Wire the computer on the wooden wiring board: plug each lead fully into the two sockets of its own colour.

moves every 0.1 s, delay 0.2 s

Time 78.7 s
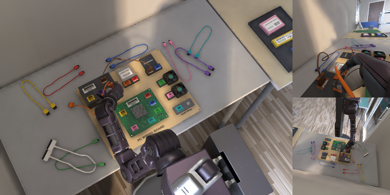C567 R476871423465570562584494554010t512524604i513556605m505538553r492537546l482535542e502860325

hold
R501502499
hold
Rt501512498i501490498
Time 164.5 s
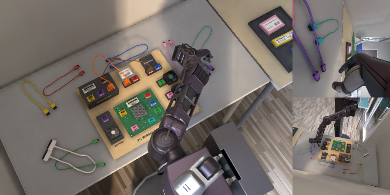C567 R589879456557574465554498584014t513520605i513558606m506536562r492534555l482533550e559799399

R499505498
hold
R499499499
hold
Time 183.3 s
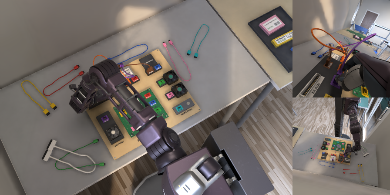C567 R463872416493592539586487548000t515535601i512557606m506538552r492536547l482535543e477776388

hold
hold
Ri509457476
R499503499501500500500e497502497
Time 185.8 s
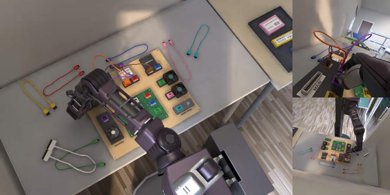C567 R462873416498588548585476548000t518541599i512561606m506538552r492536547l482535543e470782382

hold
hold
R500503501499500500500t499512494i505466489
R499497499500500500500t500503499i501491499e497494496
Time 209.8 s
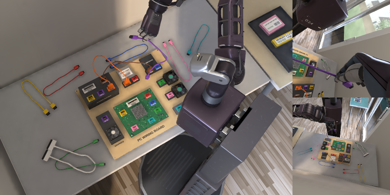C567 R511774426457590502495500400000t513535606i514547607m505538553r491536547l482535542e587754468

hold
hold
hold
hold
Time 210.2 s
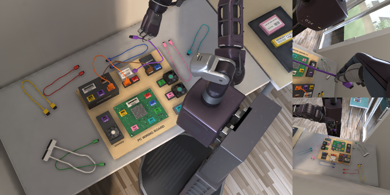C567 R511774426457590502495500400000t513535606i514547607m505538553r491536547l482535542e587754468

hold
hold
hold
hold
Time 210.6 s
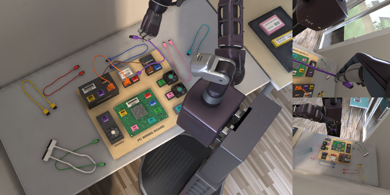C567 R511774426457590502495500400000t513535606i514547607m505538553r491536547l482535542e587754468

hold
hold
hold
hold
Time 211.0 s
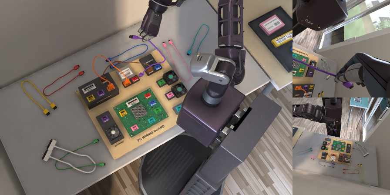C567 R511774426457590502495500400000t513535606i514547607m505538553r491536547l482535542e587754468

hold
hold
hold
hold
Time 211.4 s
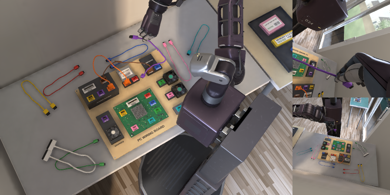C567 R511774426457590502495500400000t513535606i514547607m505538553r491536547l482535542e587754468

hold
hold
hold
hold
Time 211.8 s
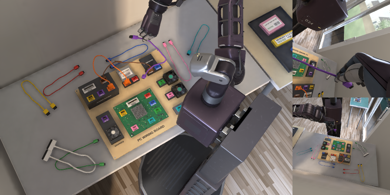C567 R511774426457590502495500400000t513535606i514547607m505538553r491536547l482535542e587754468

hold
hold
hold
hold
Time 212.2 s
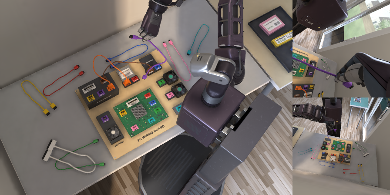C567 R511774426457590502495500400000t513535606i514547607m505538553r491536547l482535542e587754468

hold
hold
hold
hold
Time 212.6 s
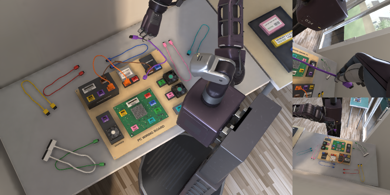C567 R511774426457590502495500400000t513535606i514547607m505538553r491536547l482535542e587754468

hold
R502507502
R504516506
R507524511
R509528514
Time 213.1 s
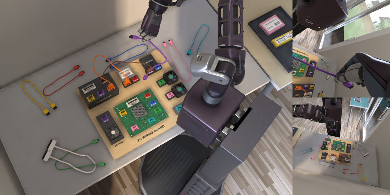C567 R512775426457590502495500400000t513535606i514547607m505538553r491536547l482535542e588754468

R509530514e515517506
R508531512e513515504
R506530509e512515504
R505529507e509516504
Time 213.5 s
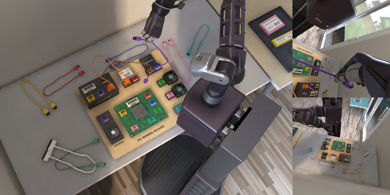C567 R515787432457590502495500400000t513535606i514547607m505538553r491536547l482535542e593762471

R502523503e506511503
R501519501
R499517499
R497518497
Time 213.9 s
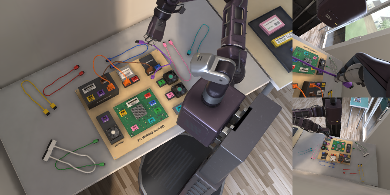C567 R517799435457590502495500400000t513535606i514547607m505538553r491536547l482535542e597768473

R493521495
R489525492
R486526490
R483524488e480502501
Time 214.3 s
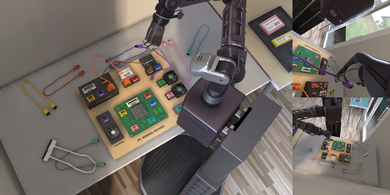C567 R515808434457590502495500400000t513535606i514547607m505538553r491536547l482535542e594771474

R481521487
R480519487
R480518487500500500500
R481515488
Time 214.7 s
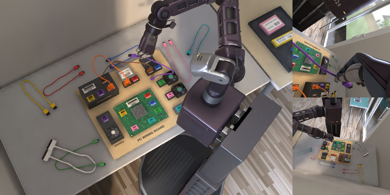C567 R508818430458591502496500400000t513535606i514547607m505538553r491536547l482535542e585772475

R485511490
R489508492
R494504495
hold
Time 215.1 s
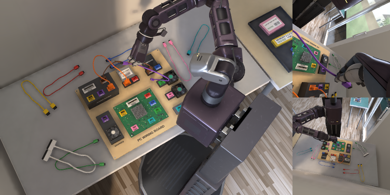C567 R501823426458591502496500400000t513535606i514547607m505538553r491536547l482535542e578774474

hold
hold
hold
hold
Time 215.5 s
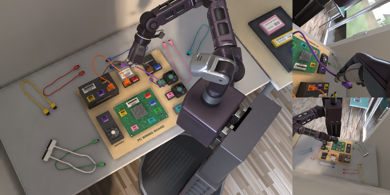C567 R500825425458591502495500400000t513535606i514547607m505538553r491536547l482535542e576774474

R500499499
hold
hold
hold
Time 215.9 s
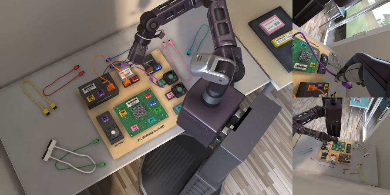C567 R500824425458591502495500400000t513535606i514547607m505538553r491536547l482535542e576774474

hold
hold
hold
hold
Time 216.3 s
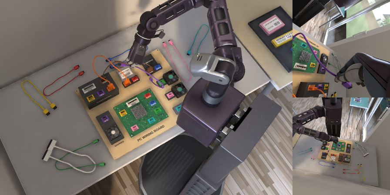C567 R500824425458591502495500400000t513535606i514547607m505538553r491536547l482535542e576774474

hold
B500501500
B501502500
B501503500
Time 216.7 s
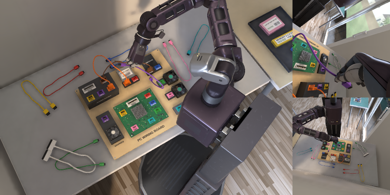C567 R500824425458591502495500400000t513535606i514547607m505538553r491536547l482535542e576774474

hold
B500501500
B500501500
hold
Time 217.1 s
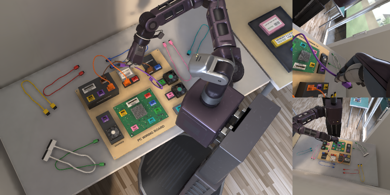C567 R499824425458591502496500400000t513535606i514547607m505538553r491536547l482535542e575774474

B501501500
B501502500
hold
B501502500
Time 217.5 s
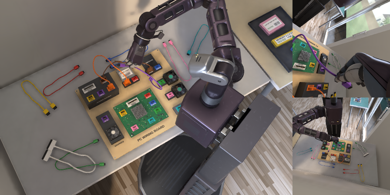C567 R499824424458591502495500400000t513535606i514547607m505538553r491536547l482535542e575774473

B501503500
B501503500
B501503500
B501503500
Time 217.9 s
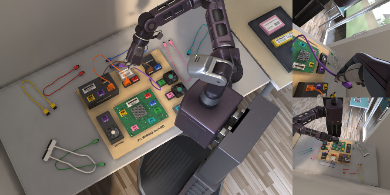C567 R498824424458591502495500400000t513535606i514547607m505538553r491536547l482535542e574774473

B501504500
B502504500
B502504500
B502504500
